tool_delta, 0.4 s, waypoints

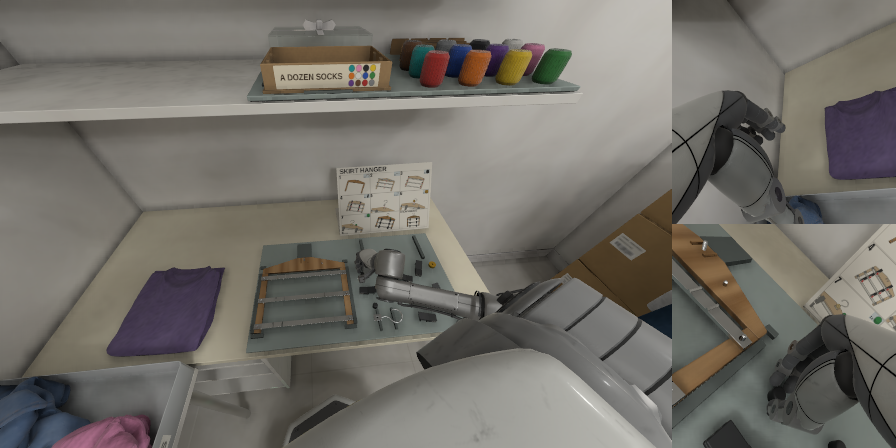R 104 743 463, 0 100 0, -35 0 94, 14, tips 16 35 134, 26 65 136, 7 67 135, -11 43 71. L -606 364 93, 0 100 0, 48 0 -88, 104, tips 9 10 133, 25 -112 135, 6 -113 135, -11 -113 131. Base. Head -29 46. Camera 1535, 0 72 70, 100 0 0

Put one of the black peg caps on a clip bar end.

R500499503500500500486t500507498i499496499m500496499r500500499 L500500500 B500500500
